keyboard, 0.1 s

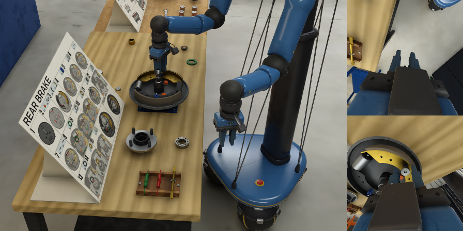R -67 1072 1647, 0 100 0, 52 0 85, 34. L 181 1070 1171, -1 100 0, 98 1 19, 25. Base. Camera 2038, -1 63 78, 100 1 0

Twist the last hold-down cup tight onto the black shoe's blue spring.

R> r5
